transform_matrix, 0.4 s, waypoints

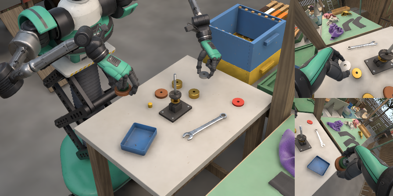R 517 -188 1116, -1 0 -100, 90 43 0, 50, tips 15 13 125, 24 78 125, 6 78 126, -10 43 56, -22 42 51. L 508 255 925, 1 -43 -90, -100 -2 0, 22, tips 15 -21 124, 14 -70 125, 6 -45 63, -10 -42 56, -22 -42 51. Base. Camera 1348 -825 1941, -57 51 -64, 70 71 -6
right matrix: -0.432 0.902 -0.006 0.517 0.902 0.432 0.004 -0.188 0.006 -0.003 -1.000 1.116; gripper: 0.050; thumb: 0.015 0.013 0.125; index: 0.024 0.078 0.125; middle: 0.006 0.078 0.126; ring: -0.010 0.043 0.056; little: -0.022 0.042 0.051
left matrix: 0.020 -1.000 0.005 0.508 -0.903 -0.020 -0.429 0.255 0.429 0.004 -0.903 0.925; gripper: 0.022; thumb: 0.015 -0.021 0.124; index: 0.014 -0.070 0.125; middle: 0.006 -0.045 0.063; ring: -0.010 -0.042 0.056; little: -0.022 -0.042 0.051
base: 0.000 0.000 0.000

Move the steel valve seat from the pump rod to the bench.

right matrix: -0.432 0.902 -0.005 0.517 0.902 0.432 0.004 -0.188 0.006 -0.003 -1.000 1.117; gripper: 0.035; thumb: 0.016 0.032 0.122; index: 0.023 0.069 0.124; middle: 0.006 0.067 0.123; ring: -0.010 0.044 0.055
left matrix: 0.075 -0.996 0.040 0.510 -0.901 -0.085 -0.425 0.296 0.427 -0.004 -0.904 0.849; gripper: 0.006; thumb: 0.015 -0.043 0.118; index: 0.018 -0.048 0.118; middle: 0.007 -0.045 0.063; ring: -0.010 -0.043 0.056; little: -0.021 -0.042 0.051
